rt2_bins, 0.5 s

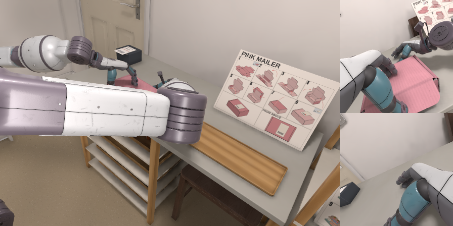R 929 -3 36, 15 87 -48, 98 -18 -1, 112, tips 22 -8 153, 30 124 155, 5 124 155. L 723 36 88, 16 -22 -96, -98 7 -18, 89, tips 21 -5 154, 30 -113 155, 6 -115 154. Base. Camera 135 -665 641, 64 47 -60, 64 -76 9

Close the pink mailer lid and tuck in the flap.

0 128 128 128 128 128 128 14 128 129 129 128 128 128 128 128 128 126 128 123 128 128 128 67 128 128 128 128 128 128 128 131 128 128 128 128
